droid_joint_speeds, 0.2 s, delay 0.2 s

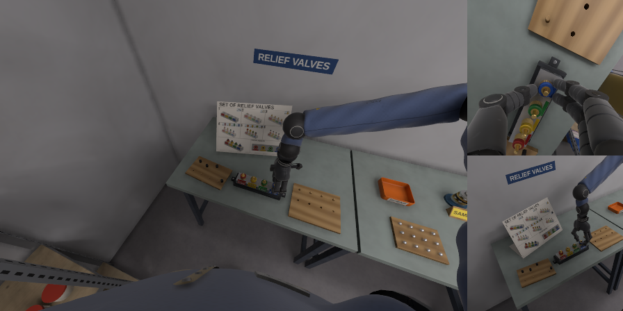R joints 91 36 -116 121 -67 -13 -15, 589 -149 79, 1 0 -100, -99 -13 -1, 28, tips 0 -26 176, 15 24 178, -15 25 178. Torso joints 860. Base. Camera 134 3 821, 63 8 -77, 12 -99 0

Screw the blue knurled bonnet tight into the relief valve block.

[0.07, 0.00, -0.06, 0.02, 0.07, 0.05, -1.81, 0.82, 0.000, 0.000, 0.000, 0.000, 0.000, 0.000, 0.000, 0.000, 0.000, 0.000, 0.000, 0.000, 0.00]
